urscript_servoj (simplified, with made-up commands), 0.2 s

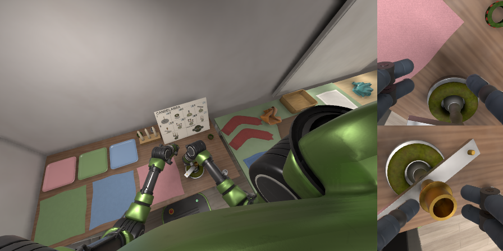R joints -15 -18 108 21 -84 105, 337 -158 184, 0 -31 -95, -3 -95 31, 44, tips 0 -31 146, 12 30 146, -12 30 146. L joints -33 -3 90 16 -50 154, 425 -33 167, 0 0 -100, 60 -80 0, 55, tips 0 37 145, 12 -36 146, -12 -35 146. Torso joints 841. Base. Head -20 58. Camera 97 -24 1073, 50 -18 -85, -34 -94 0
right: servoj([-0.2550, -0.3119, 1.8858, 0.3623, -1.4648, 1.8315])
right: rq_move(167)
right: set_thumb([0.000, -0.031, 0.146])
right: set_index([0.012, 0.030, 0.146])
right: set_middle([-0.012, 0.030, 0.146])
left: servoj([-0.5805, -0.0477, 1.5649, 0.2830, -0.8676, 2.6889])
left: rq_move(144)
left: set_thumb([0.000, 0.037, 0.145])
left: set_index([0.012, -0.036, 0.146])
left: set_middle([-0.012, -0.035, 0.146])
set_torso([0.841])
set_base([0.000, 0.000, 0.0000])
set_head([-0.3503, 1.0130])

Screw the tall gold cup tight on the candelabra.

right: servoj([-0.2496, -0.3139, 1.8886, 0.3790, -1.6256, 1.4476])
right: rq_move(166)
right: set_index([0.012, 0.030, 0.147])
left: rq_move(143)
set_base([0.000, 0.000, -0.0001])
set_head([-0.3523, 1.0135])
